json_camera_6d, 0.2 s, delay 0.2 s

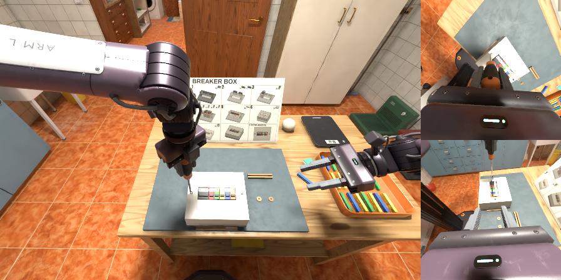R 265 100 472, -86 33 39, 2 -74 67, 46. L -65 73 477, 0 67 74, 73 -51 46, 33. Base. Camera 650, 0 -67 -74
{"right": {"position": [0.265, 0.100, 0.472], "rotation": [-0.511, -0.583, -0.631, 0.023, -0.744, 0.668], "gripper": 0.046}, "left": {"position": [-0.065, 0.073, 0.477], "rotation": [-0.688, -0.539, 0.486, 0.726, -0.508, 0.463], "gripper": 0.033}, "base": [0.000, 0.000, 0.000]}

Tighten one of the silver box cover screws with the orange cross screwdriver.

{"right": {"position": [0.265, 0.101, 0.473], "rotation": [-0.512, -0.583, -0.631, 0.021, -0.743, 0.669], "gripper": 0.046}, "left": {"position": [-0.064, 0.073, 0.477], "rotation": [-0.993, 0.086, -0.083, -0.119, -0.733, 0.670], "gripper": 0.000}, "base": [0.000, 0.000, 0.000]}
